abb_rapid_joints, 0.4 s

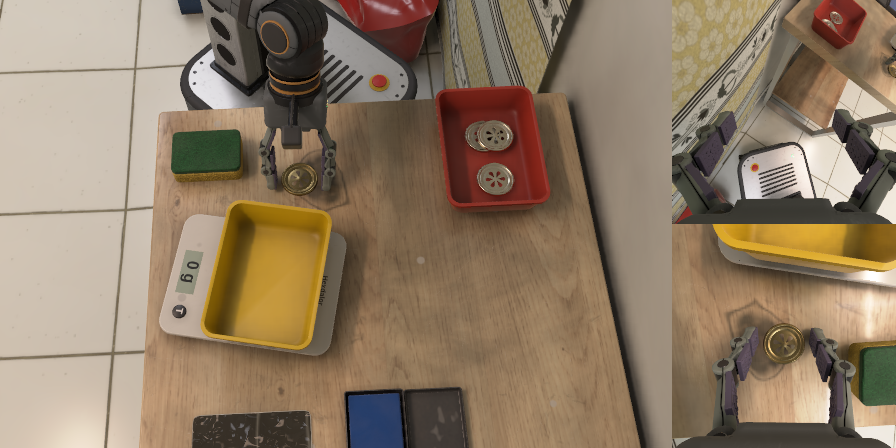R joints -15 21 102 2 -73 57, 402 -378 19, 24 -29 -93, -76 -65 0, 61. L joints -61 -13 137 37 -44 -39, 282 113 132, 65 -37 -66, -22 -93 31, 106. Torso joints 795. Camera 801 -722 959, -30 31 -90, 74 67 -1
T_ROB_R: MoveAbsJ [-15.0,21.4,101.5,2.2,-73.2,57.3], vmax, fine, tool0;
T_ROB_R: g_MoveTo 61.2;
T_ROB_L: MoveAbsJ [-60.6,-12.8,137.2,37.2,-43.9,-38.7], vmax, fine, tool0;
T_ROB_L: g_MoveTo 106.0;
Set_torso [795.3];

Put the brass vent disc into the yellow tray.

T_ROB_R: MoveAbsJ [-15.1,21.9,102.2,2.7,-73.7,57.4], vmax, fine, tool0;
T_ROB_R: g_MoveTo 39.6;
T_ROB_L: MoveAbsJ [-60.6,-13.0,137.2,37.1,-43.9,-38.8], vmax, fine, tool0;
